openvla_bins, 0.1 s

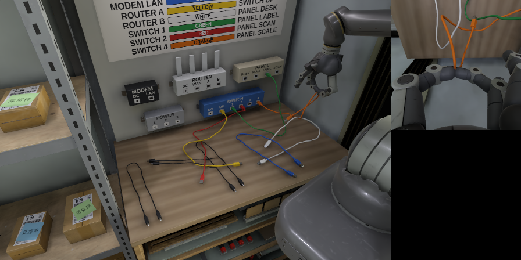R 512 -156 1001, 7 76 64, -32 -59 74, 0, tips 0 -13 158, 30 94 176, 0 7 160, -30 95 176. Base. Camera 711, -4 -81 -59

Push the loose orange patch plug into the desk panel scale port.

128 129 129 128 128 128 0 128 128 128 128 128 128 128 128 128 128 128 128 128 128 128
